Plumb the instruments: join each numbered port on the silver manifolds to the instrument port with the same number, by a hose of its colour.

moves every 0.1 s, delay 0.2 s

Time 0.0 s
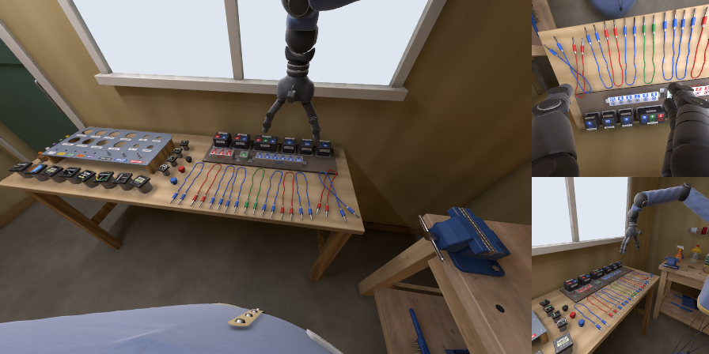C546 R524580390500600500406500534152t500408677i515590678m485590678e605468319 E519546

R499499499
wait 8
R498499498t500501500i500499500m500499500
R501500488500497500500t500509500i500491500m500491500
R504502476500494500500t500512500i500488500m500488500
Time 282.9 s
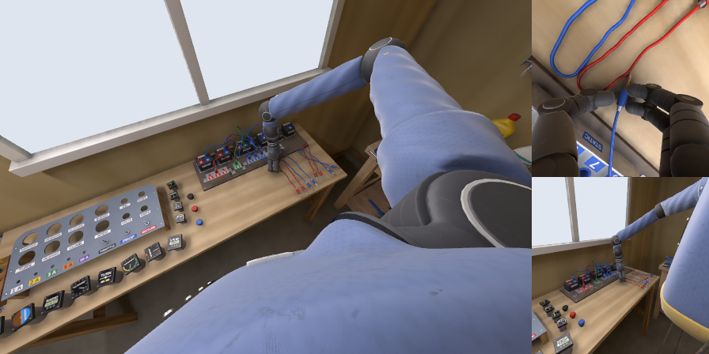C557 R518710408515598488472492404016t500480659i515518660m485519661e589561394 E476557

hold
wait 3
Rt500506500i500495500m500494500
hold
Ri500495500m500494500
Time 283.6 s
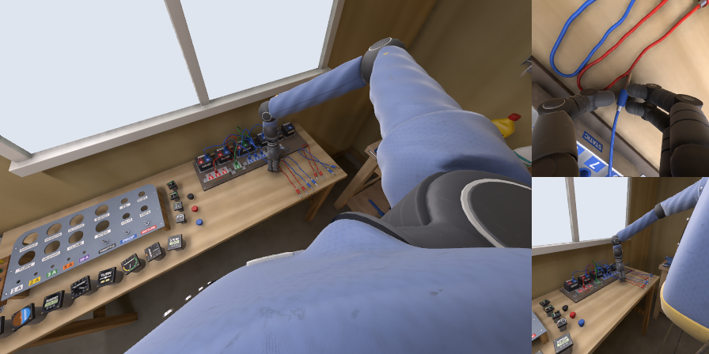C557 R518710408515598488472492404015t500480659i515518660m485519661e589561395 E476557

Rt500501500i500495500m500498499
Rt500500499i500499499m500498498
Rt500502498i500499499m500497498
R499499499t500503498i500499499m500497499
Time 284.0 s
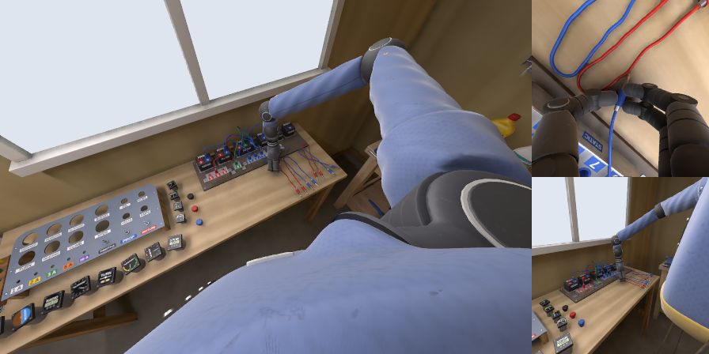C557 R518710408515598488472492404006t500484659i515512661m485514661e589561395 E476557

Rt500504498i500498499m500496499
hold
Rt500504498i500497499m500496498
hold
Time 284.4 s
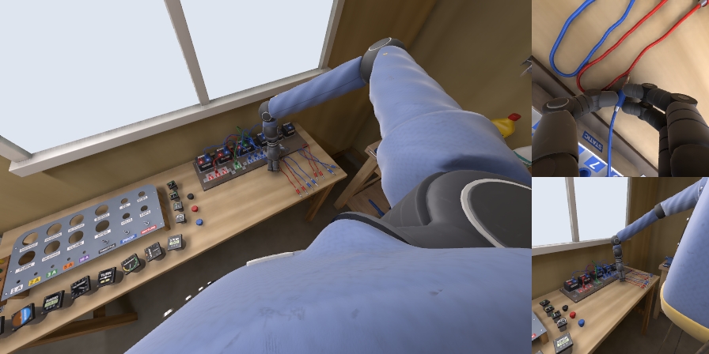C557 R517710408515598488472492404005t500485658i515512660m485513660e589561395 E476557

Rt500505498i500496499m500495498
Rt500506497i500496498
hold
Rt500507496i500495498m500493497
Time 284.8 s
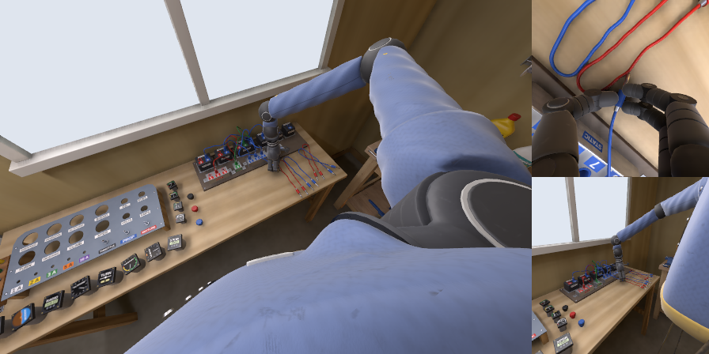C557 R517710408515598488472492404004t500485658i515512660m485512660e589561395 E476557

hold
hold
R500486498502498502500t500509495i500494497m500493496
R500471498505497505500
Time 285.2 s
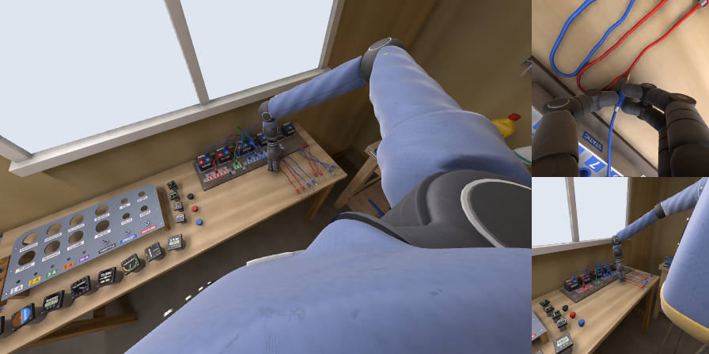C557 R517710408515598488472492404004t500486658i515511660m485512660e589561395 E476557

R501452499507496508500e540473489
R501441499508494511500t500509495m500492496e549468484
R500437504511492515500e563469476
R499442510512491519500e571481467
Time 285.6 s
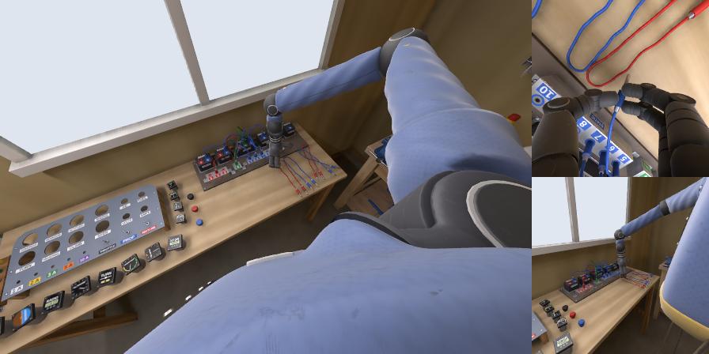C557 R518697408507600496477498403003t500486659i515511660m485512660e598555392 E476557

R497451517513489522500e573491460
R494462523513488524500
R487481527513488526500
R479498531512489526500
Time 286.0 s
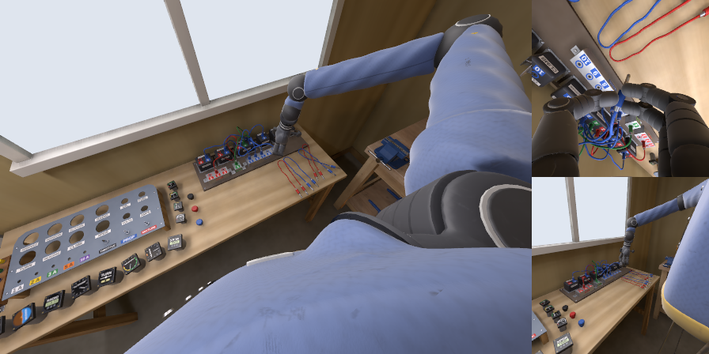C557 R516674414479597513491511401003t500486659i515511660m485512660e625545380 E476557

R476521533510491522500
R476537532507493517500e494528503
R482538524504496511500
R490529514
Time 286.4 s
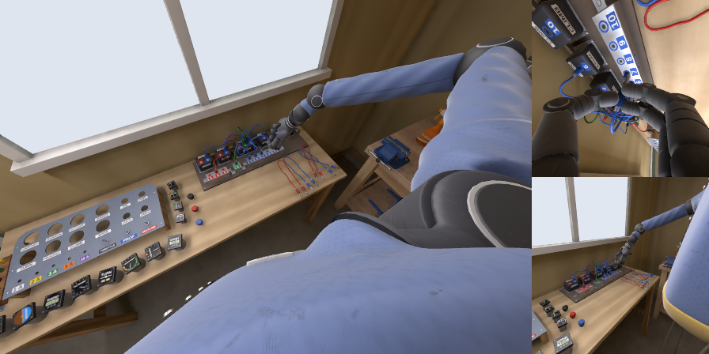C557 R506676428448583520500524403003t500486659i515511660m485512660e639553370 E476557

R497516505
hold
R500500498
hold
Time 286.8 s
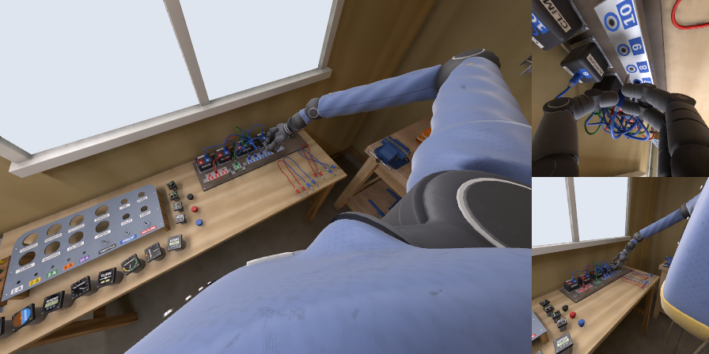C557 R503687433442579520501526403003t500486659i515511660m485512660e635560372 E476557

hold
hold
R499499500
R499499500
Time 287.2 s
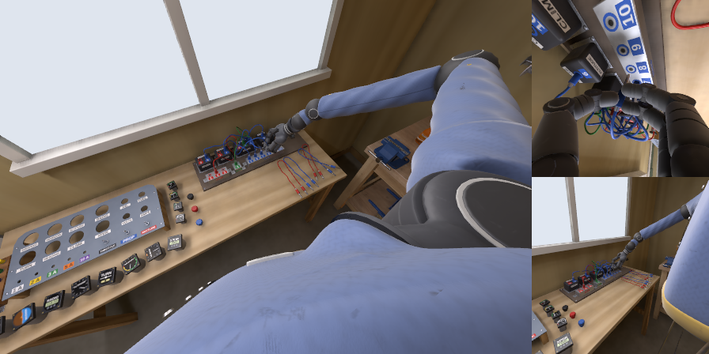C557 R503687433442579521500526403003t500486659i515511660m485512660e635560373 E476557

R499499499
hold
hold
hold
hold
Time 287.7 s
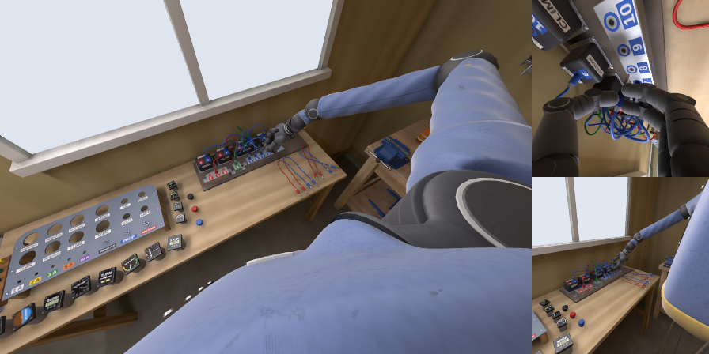C557 R503688434442579521500526403003t500486659i515511660m485512660e634560373 E476557

hold
hold
hold
R500497498
hold
R500498498
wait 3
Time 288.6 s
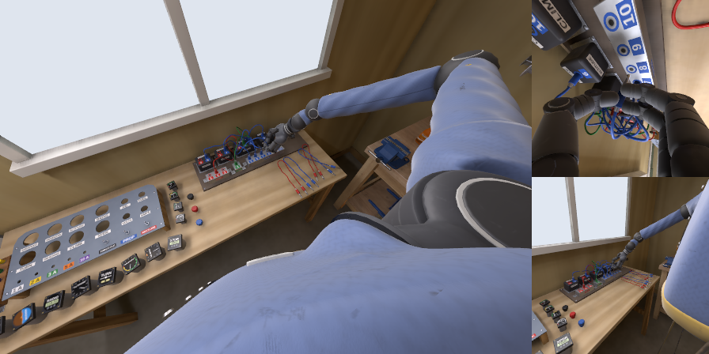C557 R503687433442579521500526403002t500486659i515509659m485512660e635560373 E476557

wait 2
R498503499
R497508499t500509494i500497499
R496511498
R496510498
R496507498
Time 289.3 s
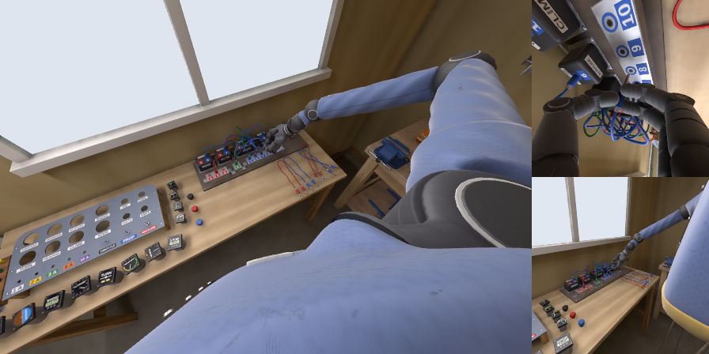C557 R502689434442579521501526403002t500486659i515509659m485512660e634561373 E476557

R495504499t500507495i500499499m500493497
R495502499
R496501499
R498500499
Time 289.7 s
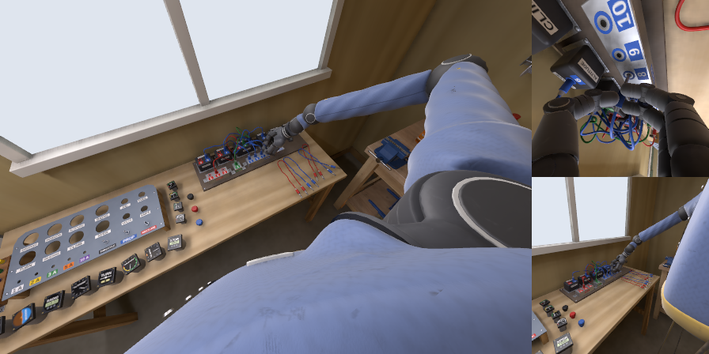C557 R501693433442579521501526403002t500486659i515509660m485512660e632563374 E476557

Rt500507497i500496499
Rt500507496i500496498m500492496
R500500498t500508495i500495498m500491496
R502499498t500509495
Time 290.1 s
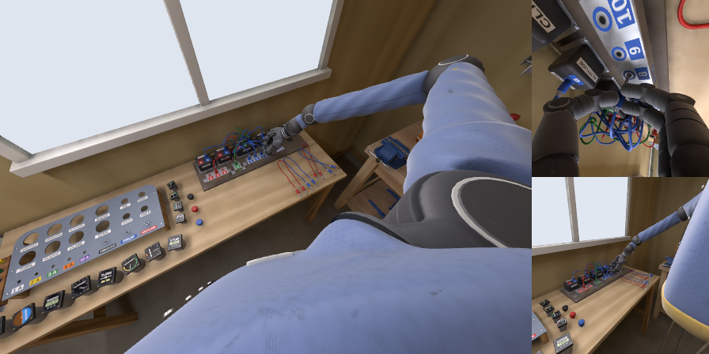C557 R500694434442579521501526403002t500486659i515509659m485512660e631564375 E476557

R505497498i500495498
R507497499t500509494i500495497
R508498499
R508499498
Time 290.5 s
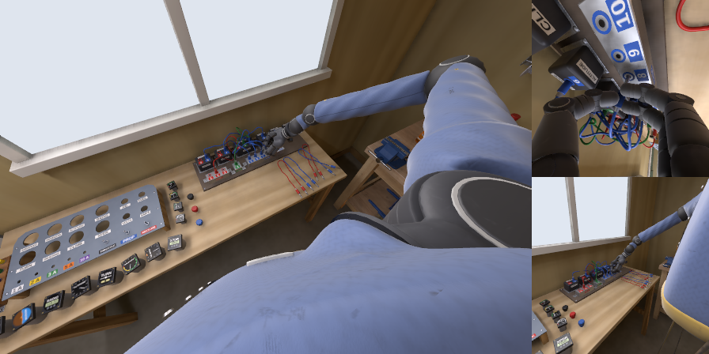C557 R501694433442579521500526403002t500486659i515509659m485512661e632564374 E476557

R508500498
R506501499
R505501499t500506496i500502501m500491495
Rt500504498i500503503m500493497
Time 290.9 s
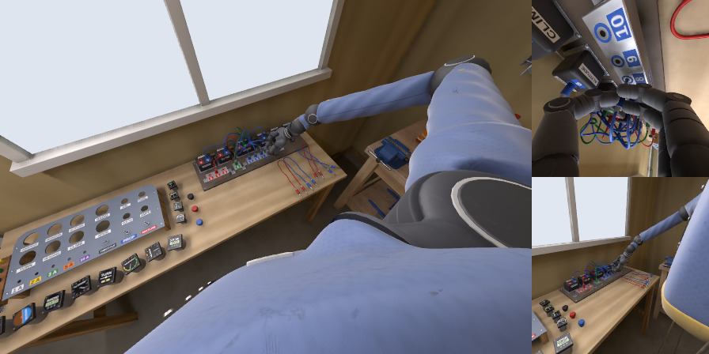C557 R504694433442579521500526403000t500486659i515504656m485513661e634563373 E476557

Rt500505497i500503502m500492496
Ri500501500m500491495
Rt500507496i500499499m500490495
Rt500510494i500497498m500489494
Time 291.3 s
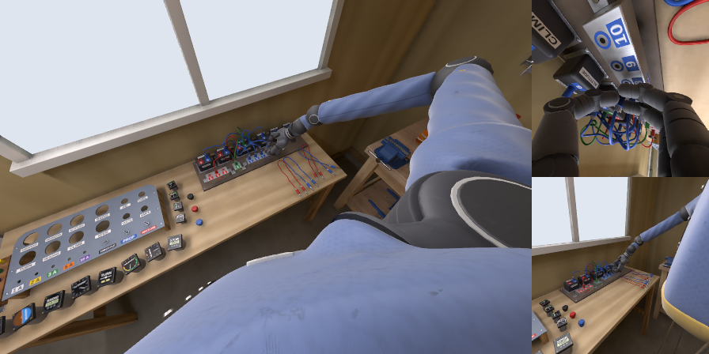C557 R505694433442579521500526403001t500486659i515506658m485514662e634564372 E476557

R500500499t500516490i500492496m500484491
R500503499t500520486i500489494m500479488
R500505498m500479487
R501505498t500520486i500492496m500477487
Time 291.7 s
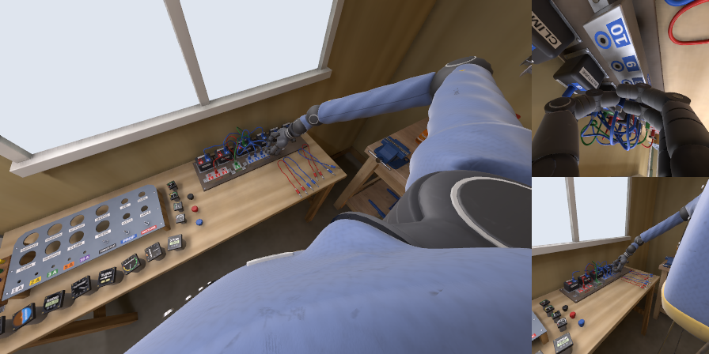C557 R505694433442578521500526403000t500488659i515502655m485515662e634564372 E476557

R501506498
R500506499
R500505499
R501507498500500498500
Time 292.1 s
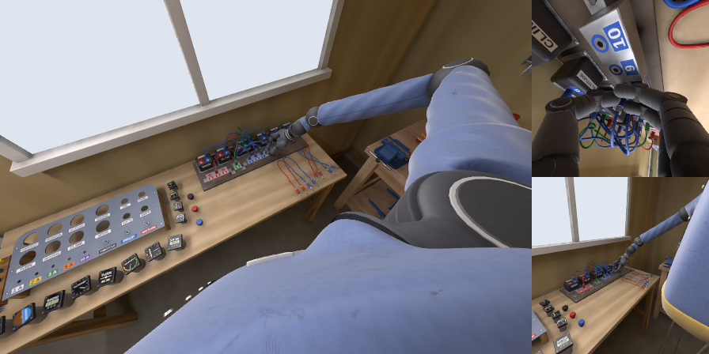C557 R505696434441578521500526403000t500488659i515500656m485515662e634565373 E476557

R501509498498500494500
R501509498497500490500
R501510498496500487500
R502511497495500486500
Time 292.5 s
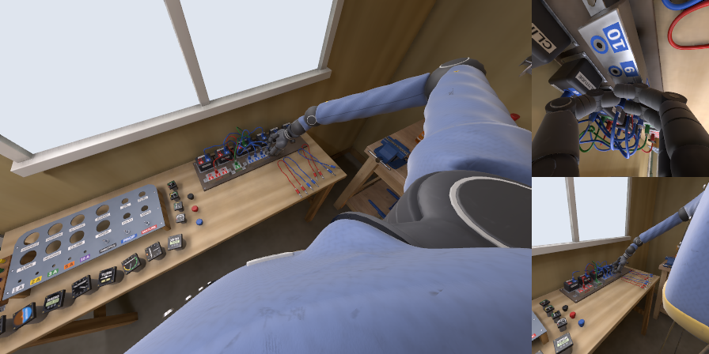C557 R505697434445581520501525403000t500489658i515500656m485515662e632565374 E476557

R503511497495500486500
R503509497496500487500
R503508497497500491500
R503509497
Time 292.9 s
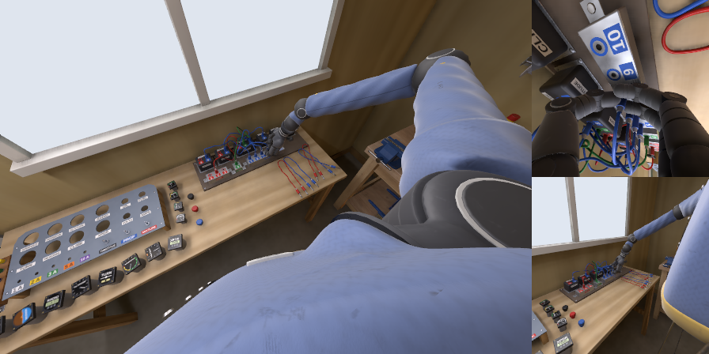C557 R505700434457589515505519402000t500489658i515499656m485514662e624562380 E476557

R503512497500500498500
R503514497
R503515497
R502517497
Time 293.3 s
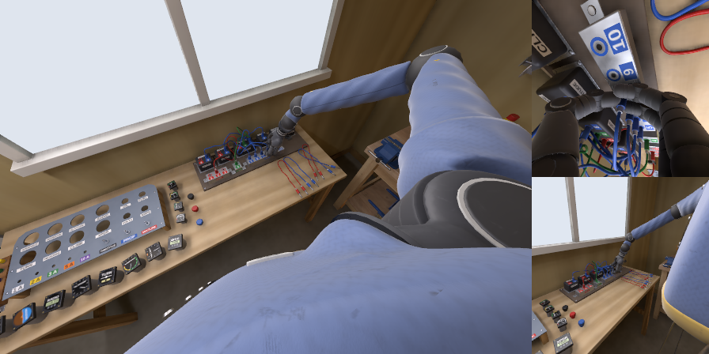C557 R505700434462592513506517402000t500489657i515499655m485514661e620561383 E476557

R499500500500500500500
hold
hold
hold
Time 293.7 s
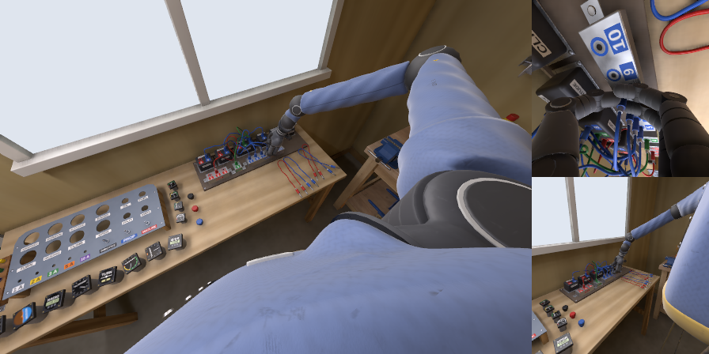C557 R505700435463592512506516401000t500490657i515500656m485515662e619561383 E476557

hold
Rt500518488m500478488
R499499498t500509495i500497498m500488495
R499498498t500499500i500501500m500499500
Rt500498500i500502500m500501500
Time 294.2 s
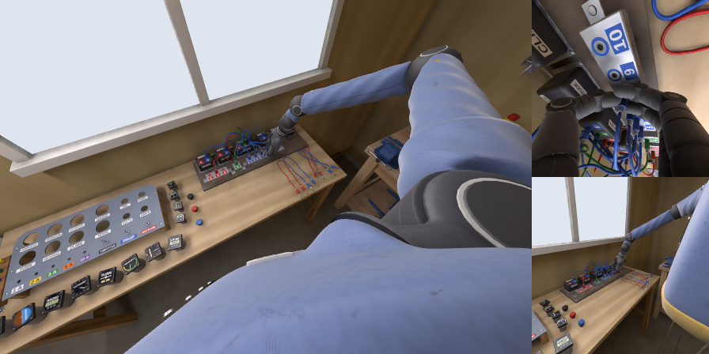C557 R505700434462592513506516401000t500490657i515499656m485515662e619561382 E476557

R500497498t500497500i500503500m500502500
R504489496t500497500i500504500m500503500
R511477493t500492501i500513502m500506499
R522465487t500493500i500514503m500505498e528482485
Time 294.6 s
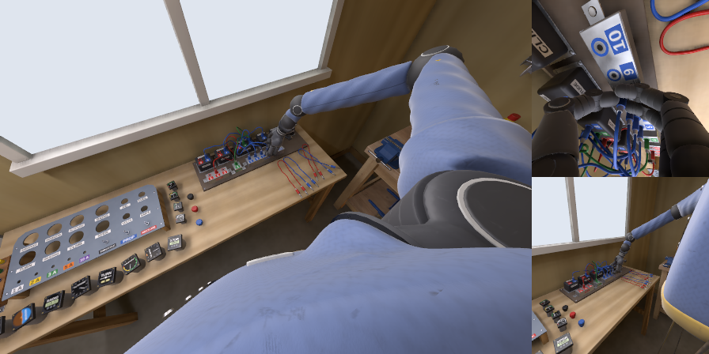C557 R505699433463592513506516401001t500486658i515502656m485518662e620561382 E476557

R532459481500500499500t500496500i500512503m500500498e537478478
R536465471499503495500e533480479
R534476462498506490500m500497499
R528493454495509483500i500502501m500498500
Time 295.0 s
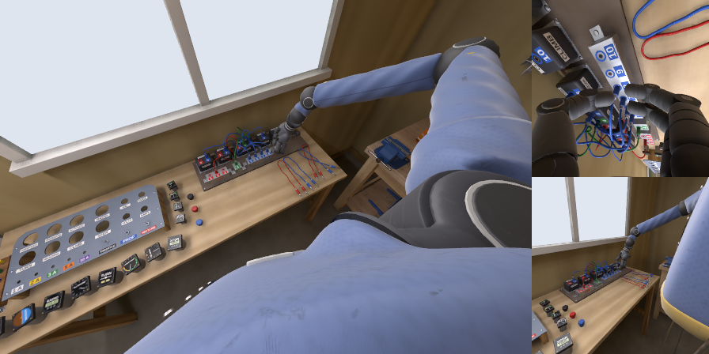C557 R516686428464592514505517402016t500480658i515516659m485521660e631555375 E476557

R524505449493512479500e480493515
R521512446491514477500
R522512445490515477500
R522511445489515477500e454501528
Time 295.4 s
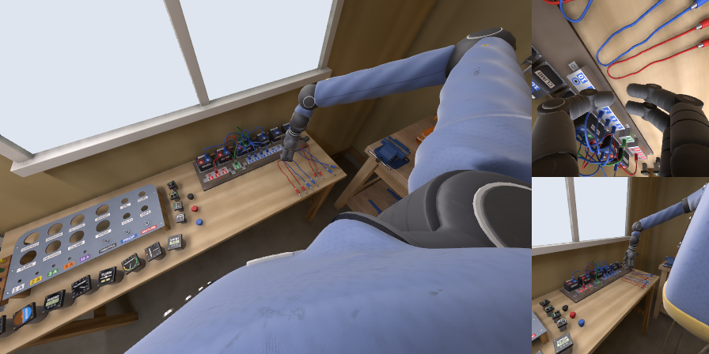C557 R528684408487599511493510401016t500480658i515518660m485519660e633550375 E476557

R523511445488515477500e453503527
R522512445487515478500e454508524
R521515447486515479500e453509522
R517527456488512483500e453511520
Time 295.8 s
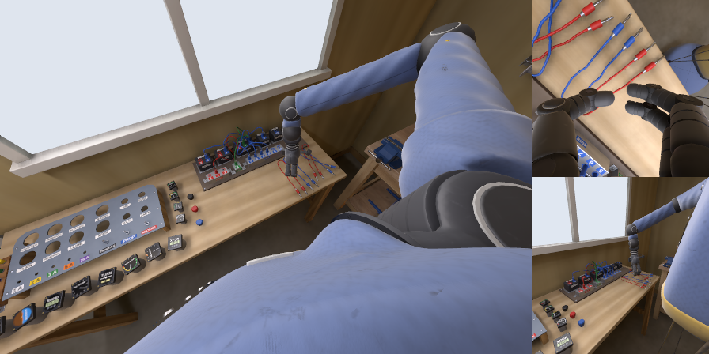C557 R539689386518598495473500404016t500480658i515518660m485519660e618550384 E476557

R512537468491509488500e462520514
R507536482495505493500e477525507
R502526493498502497500e487520503
R500514498e495510501
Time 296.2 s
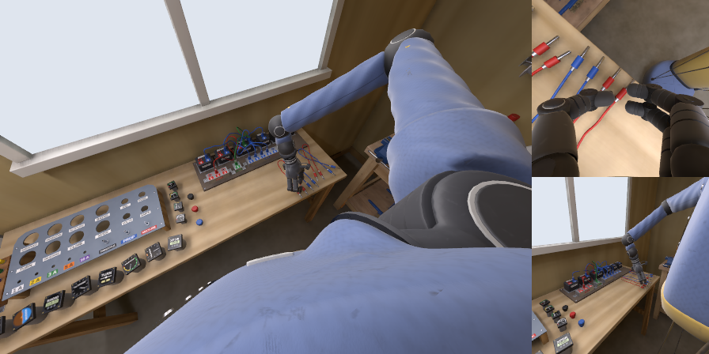C557 R547702369535591477458494410016t500480658i515518660m485519660e601555391 E476557

R500504498
hold
hold
R499499499
